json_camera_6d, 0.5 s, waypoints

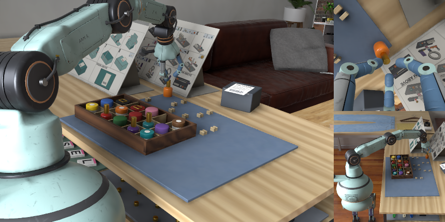R 9 -141 1543, 9 75 66, 39 -63 67, 28, tips 0 -22 146, 19 11 147, -19 11 146. Base. Camera 518, 6 -93 -36
{"arm": {"position": [0.009, -0.141, 1.543], "rotation": [-0.915, -0.201, 0.351, 0.394, -0.634, 0.665], "gripper": 0.028, "thumb": [0.000, -0.022, 0.146], "index": [0.019, 0.011, 0.147], "middle": [-0.019, 0.011, 0.146]}, "base": [0.000, 0.000, 0.000]}

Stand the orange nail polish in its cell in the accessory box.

{"arm": {"position": [0.008, -0.124, 1.550], "rotation": [-0.918, -0.199, 0.343, 0.388, -0.637, 0.666], "gripper": 0.018, "thumb": [0.000, -0.018, 0.146], "index": [0.015, 0.009, 0.147], "middle": [-0.011, 0.007, 0.146]}, "base": [0.000, 0.000, 0.000]}
